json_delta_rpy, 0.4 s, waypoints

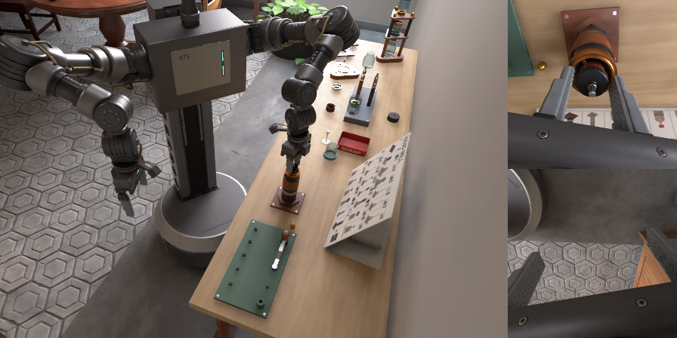R 458 -358 962, 0 0 -100, 83 -56 0, 110. L 513 161 908, 0 0 -100, -40 92 0, 39. Base. Camera 1209 -407 1764, -61 36 -70, 48 88 3

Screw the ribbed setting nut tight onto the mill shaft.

{"right": {"position": {"x": 0.2, "y": 0.2, "z": 0.0}}, "left": {"position": {"x": 0.4, "y": -0.1, "z": -0.2}, "rotation": {"roll": 0.0, "pitch": 0.0, "yaw": 6.6}, "grip": 0.37}}
